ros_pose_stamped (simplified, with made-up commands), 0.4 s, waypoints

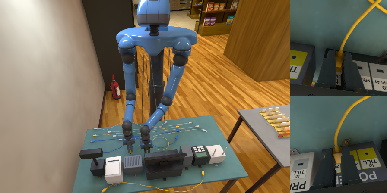R 603 -123 83, 36 11 -93, -29 96 0, 14. L 600 17 49, 36 11 -93, -29 96 0, 14. Base. Camera 1207 168 1195, -75 -17 -64, -18 98 -5
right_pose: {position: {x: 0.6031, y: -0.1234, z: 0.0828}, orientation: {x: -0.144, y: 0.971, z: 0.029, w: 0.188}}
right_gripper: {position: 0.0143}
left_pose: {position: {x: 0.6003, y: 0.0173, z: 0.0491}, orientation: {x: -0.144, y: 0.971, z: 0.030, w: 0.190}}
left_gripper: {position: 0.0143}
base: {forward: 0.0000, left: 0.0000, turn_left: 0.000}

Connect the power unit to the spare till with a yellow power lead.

right_pose: {position: {x: 0.6024, y: -0.1236, z: 0.0832}, orientation: {x: -0.144, y: 0.971, z: 0.029, w: 0.188}}
right_gripper: {position: 0.0000}
left_pose: {position: {x: 0.5990, y: 0.0161, z: 0.0498}, orientation: {x: -0.144, y: 0.971, z: 0.030, w: 0.190}}
left_gripper: {position: 0.0283}
base: {forward: -0.0003, left: -0.0001, turn_left: 0.000}
